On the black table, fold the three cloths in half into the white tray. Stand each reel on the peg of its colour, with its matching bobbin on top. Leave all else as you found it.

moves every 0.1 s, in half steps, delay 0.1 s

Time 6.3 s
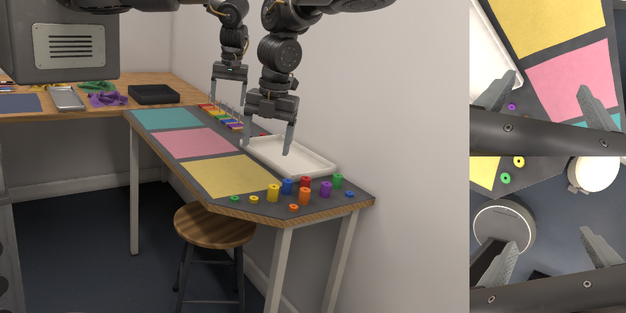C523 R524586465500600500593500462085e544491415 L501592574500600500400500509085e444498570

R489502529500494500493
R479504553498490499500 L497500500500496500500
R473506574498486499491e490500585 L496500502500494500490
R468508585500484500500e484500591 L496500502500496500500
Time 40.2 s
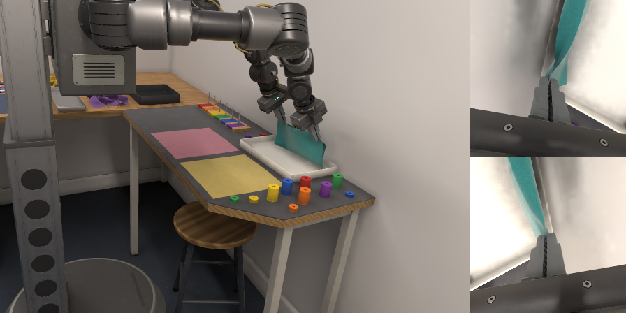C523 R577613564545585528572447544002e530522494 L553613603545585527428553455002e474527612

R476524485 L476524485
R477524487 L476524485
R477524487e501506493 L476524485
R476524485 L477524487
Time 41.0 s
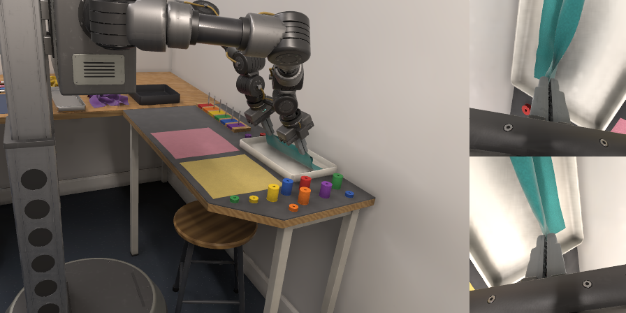C523 R567624558545585528572447544002e531526489 L543623597545585527428553455002e474532614

R477526487 L477526487
R477526487 L477526487
R477526487e499526489 L476528488
R480526489e500534482 L479526488
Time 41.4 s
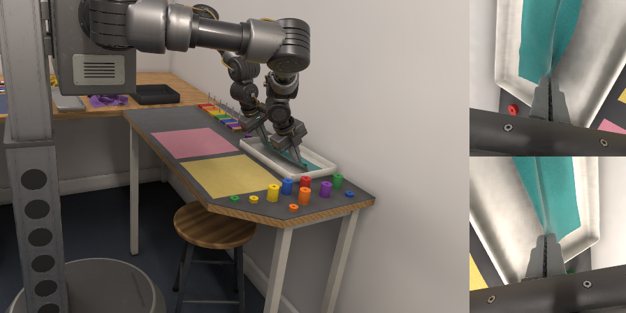C523 R562629555545585528572447544002e531530487 L538629594545585527428553455002e473535614

R480524489e500530482 L482524488
R485520490 L485520490
R489514494 L489512494
R493510496 L493510496
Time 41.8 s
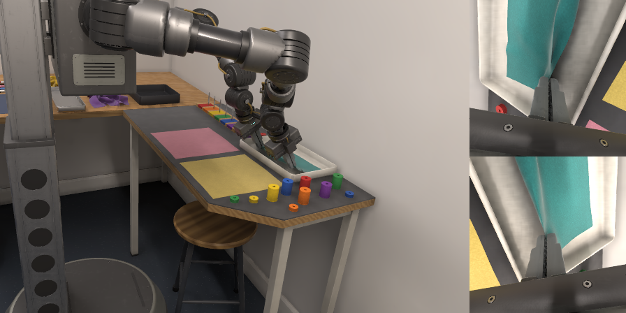C523 R559634553545585528572447544002e531536484 L535634592545585527428553455002e473538613

hold
hold
hold
R500500500500500500516 L500500500500500500516
hold
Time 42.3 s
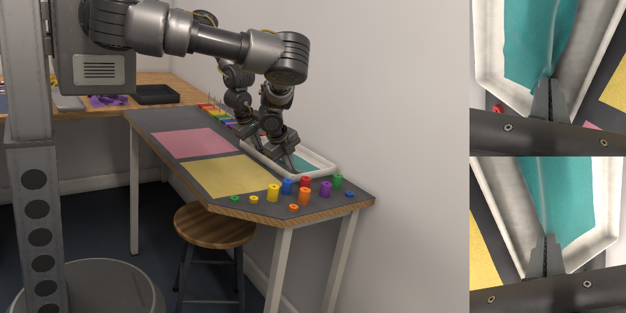C523 R558635552545585528572447544002e531536483 L534635592545585527428553455002e473539613

hold
hold
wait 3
L498498499
R497496500 L496496499
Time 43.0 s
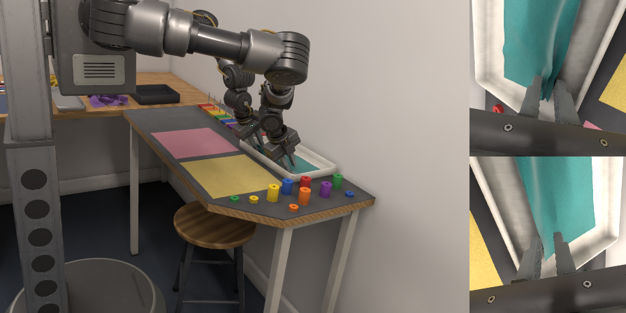C523 R558635552545585528572447544018e531537483 L534635592545585527428553455018e473539613

R494490498 L496492499
R493486496 L493486496
R491482492 L489480494
R486476491 L488476493
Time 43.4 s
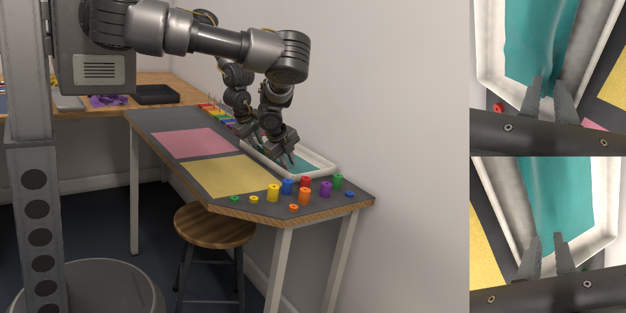C523 R557634552545585528572447544018e532535483 L533634591545585527428553455018e473538613

R485470490 L486470491
R480464489 L480464489
R477456487e505462488 L475456487
R477456487 L477458487e504462498
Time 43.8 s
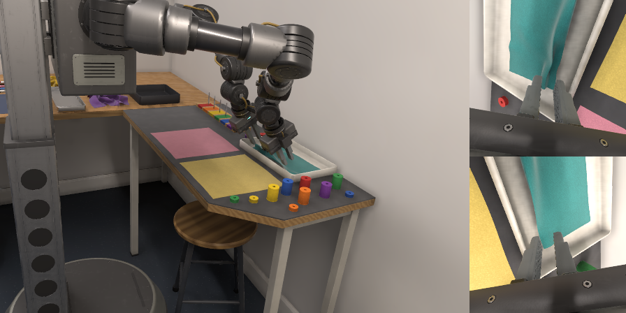C523 R554627550545585528572447544018e532531480 L530627589545585527428553455018e473534615

R482468490 L482468490e502470494
R489482494 L489482494e501486498
hold
L500500500
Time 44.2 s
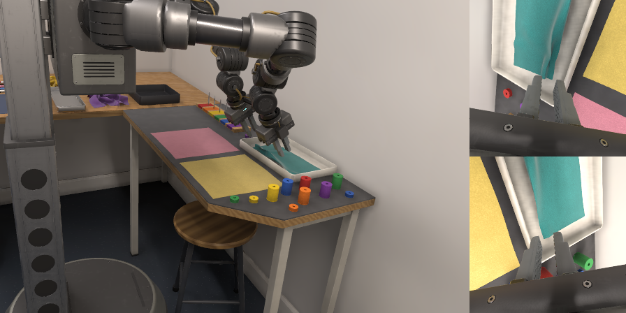C523 R550620548545585528572447544018e533525478 L526620587546585527428553455018e474528615

hold
hold
hold
R494500495496500505503 L495500496499500504503
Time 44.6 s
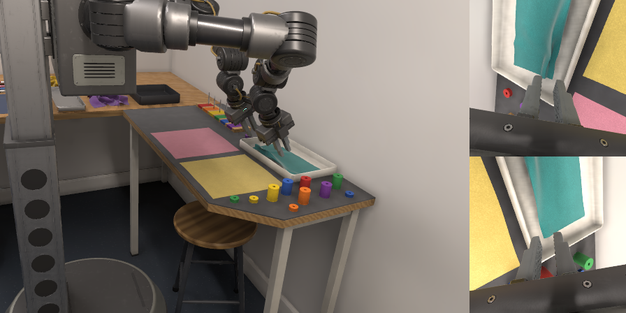C523 R550620548545585528572447544018e533525478 L526620587545585527428553455018e474528615

R488500490494500511505 L489500491495502509505
R478500482490502515500 L480500481489502517500
R469500472487502523507 L469500472487500523504
R463500467484500526500 L463500467487500525500
